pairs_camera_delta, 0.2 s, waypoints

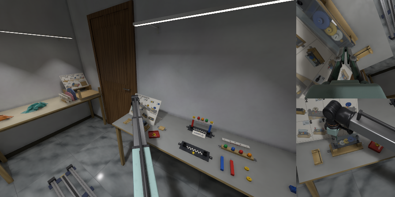R -141 206 1184, 0 91 40, -94 14 -32, 5. Camera 771, 0 -92 -40

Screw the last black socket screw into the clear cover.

position x=+0 y=+0 z=-1 rotation rx=+0.0 ry=+30.7 rz=+13.4 grip=-5
